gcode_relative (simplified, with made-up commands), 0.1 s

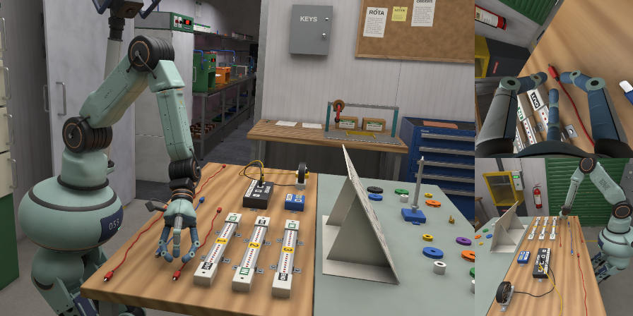R 405 -303 41, 19 -71 -67, -17 65 -74, 26, tips 0 -21 146, 18 10 146, -19 11 146. Base. Camera 754 -1245 561, -21 95 -25, 97 23 5

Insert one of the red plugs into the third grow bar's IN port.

G91 G1 X1.4 Y-6.8 Z-5.8 A0.0 B0.0 C2.5 S19.3
M100 (thumb) 0.0 3.8 -2.7
M100 (index) -5.2 -3.5 -2.6
M100 (middle) 4.6 -3.4 -2.2
